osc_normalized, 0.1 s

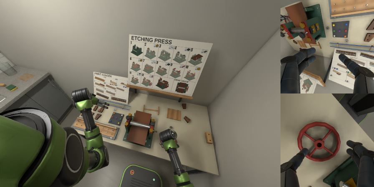R 402 -132 927, -3 2 -100, -72 69 4, 100, tips 0 -59 145, 12 58 147, -12 58 146. L 457 401 1174, 32 -40 -86, 24 91 -33, 60, tips 0 39 145, 12 -38 146, -12 -37 146. Base. Camera 107 21 1833, 62 17 -77, 26 -97 0

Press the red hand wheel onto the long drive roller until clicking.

[0.000, 0.000, 0.000, 0.000, 0.000, 0.000, -0.60, 0.000, 0.000, 0.000, 0.000, 0.000, 0.000, 0.000, 0.000, 0.000, 0.000, 0.000, 0.000, 0.000, 0.000, 0.000, 0.05, 0.000, 0.000, 0.000, 0.000, 0.000, 0.000, 0.000, 0.000, 0.000, 0.000, 0.000, 0.000]
